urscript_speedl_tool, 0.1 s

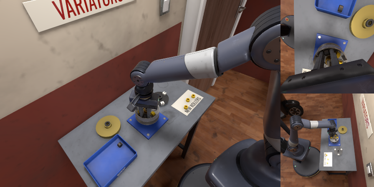R -11 530 397, -1 100 0, -97 -1 25, 22. Camera 631, -4 71 70, 100 6 0

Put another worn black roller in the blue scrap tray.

speedl(in_tool([0.000, 0.000, 0.000, 0.00, 0.00, 0.00]), a=5)
rq_move(253)
